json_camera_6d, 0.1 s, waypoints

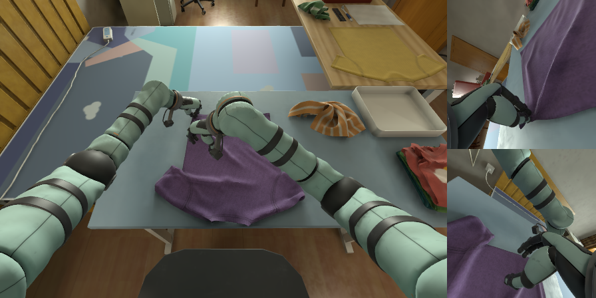R -62 -13 581, 0 53 85, -84 -46 29, 44, tips 13 11 105, 18 67 105, 3 67 105. L -110 -130 768, 0 33 94, -91 40 -14, 0, tips 10 -33 105, 18 -38 104, 3 -42 106. Base. Head 0 50. Camera 1371, 0 -55 -83
{"right": {"position": [-0.062, -0.013, 0.581], "rotation": [-0.542, 0.715, -0.442, -0.840, -0.460, 0.287], "gripper": 0.044, "thumb": [0.013, 0.011, 0.105], "index": [0.018, 0.067, 0.105], "middle": [0.003, 0.067, 0.105]}, "left": {"position": [-0.110, -0.130, 0.768], "rotation": [0.425, 0.854, -0.300, -0.905, 0.400, -0.143], "gripper": 0.000, "thumb": [0.010, -0.033, 0.105], "index": [0.018, -0.038, 0.104], "middle": [0.003, -0.042, 0.106]}, "base": [0.000, 0.000, 0.000], "head": [0.001, 0.874]}

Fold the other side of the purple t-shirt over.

{"right": {"position": [-0.109, 0.016, 0.568], "rotation": [-0.554, 0.694, -0.460, -0.832, -0.464, 0.303], "gripper": 0.044, "thumb": [0.013, 0.010, 0.104], "index": [0.017, 0.068, 0.105], "middle": [0.003, 0.068, 0.105]}, "left": {"position": [-0.109, -0.131, 0.768], "rotation": [0.422, 0.854, -0.305, -0.907, 0.397, -0.143], "gripper": 0.000, "thumb": [0.017, -0.065, 0.089], "index": [0.014, -0.020, 0.094], "middle": [0.004, -0.031, 0.100]}, "base": [0.000, 0.001, 0.000], "head": [0.003, 0.871]}
